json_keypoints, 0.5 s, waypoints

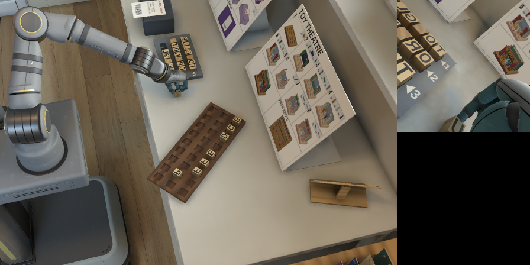R 504 137 27, 0 0 -100, 100 0 0, 8, tips 13 25 104, 13 55 105, 5 37 60. Base. Camera 290 -796 1255, 16 52 -84, 97 -26 3
{"arm": {"points": [504.4, 137.1, 146.7, 490.0, 137.1, 26.7, 518.1, 137.1, 26.6], "thumb": [13.2, 25.2, 104.4], "index": [12.9, 55.0, 104.9], "middle": [5.4, 36.6, 59.6]}, "base": [0.0, 0.0, 0.000]}

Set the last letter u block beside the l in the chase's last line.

{"arm": {"points": [501.3, 162.8, 185.5, 493.5, 159.8, 65.3, 513.5, 159.8, 65.7], "thumb": [13.9, 35.1, 101.9], "index": [14.1, 45.0, 102.9], "middle": [5.5, 36.6, 56.0]}}
